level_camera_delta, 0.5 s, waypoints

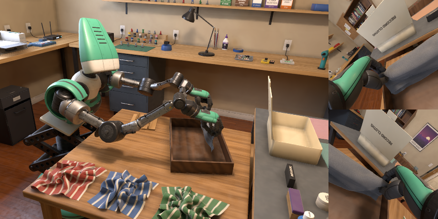R 237 544 954, 31 95 0, 95 -31 -1, 1, tips 17 40 123, 23 56 125, 6 55 124, -10 43 56, -22 42 51. L 238 543 1183, 31 95 -1, -95 31 2, 0, tips 17 -40 124, 23 -55 126, 7 -52 125, -10 -43 56, -22 -42 51. Base. Camera 1425, 2 42 91, 100 -4 0

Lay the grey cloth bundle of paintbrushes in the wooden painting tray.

R558547496499499501499t501521491i497487495m499490495r500499500l501499501 L556548497499499502500t501477490i497514494m498511494r500500500l500500500 B500500500
